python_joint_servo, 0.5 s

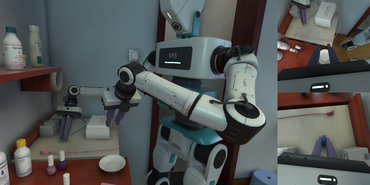R joints 32 31 -12 66 55 -79 -55, 579 -333 19, 29 36 -89, 78 -63 0, 18. L joints 57 28 -59 104 -100 78 -27, 429 -25 190, -2 -58 -82, -100 3 0, 30. Torso joints 393. Base. Camera 673 535 436, -54 -82 -19, -84 54 5
right.servo_j([0.550, 0.547, -0.207, 1.150, 0.964, -1.381, -0.965])
right.gripper.move(0.018)
left.servo_j([0.993, 0.489, -1.027, 1.816, -1.740, 1.357, -0.477])
left.gripper.move(0.030)
torso.move(0.393)
base.move(0.000, 0.000, 0.000)

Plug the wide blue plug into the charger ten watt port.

right.servo_j([0.536, 0.558, -0.179, 1.183, 0.966, -1.395, -0.889])
right.gripper.move(0.008)
left.servo_j([0.993, 0.489, -1.027, 1.818, -1.740, 1.357, -0.476])
